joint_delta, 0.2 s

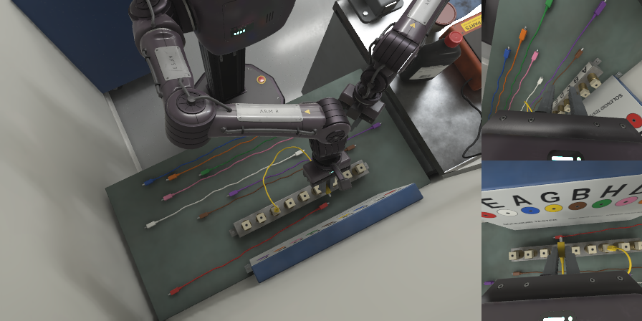R joints 108 9 -108 85 -70 -5 -14, 582 8 202, 42 0 -91, 0 -100 0, 12. L joints 99 57 -97 122 -73 -1 93, 447 161 178, 20 -20 -96, 88 47 8, 26. Torso joints 735. Base. Camera 602 -259 1143, -19 9 -98, 44 90 0

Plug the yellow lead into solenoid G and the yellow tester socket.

R476461482414529507459488 L582482417460454570441500 B500500500
